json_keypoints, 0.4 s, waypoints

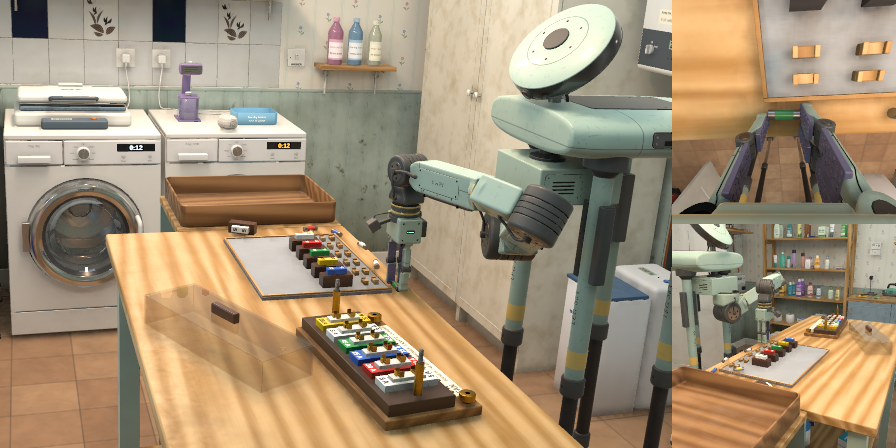R 468 -27 23, 0 1 -100, -4 -100 -1, 37. Base. Camera 1213 1740 708, -30 -91 -28, -95 30 6
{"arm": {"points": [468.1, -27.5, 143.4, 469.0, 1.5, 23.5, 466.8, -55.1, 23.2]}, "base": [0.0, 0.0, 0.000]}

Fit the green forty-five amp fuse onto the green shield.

{"arm": {"points": [480.5, -6.4, 173.4, 483.9, 18.1, 53.5, 476.9, -29.5, 53.3]}}
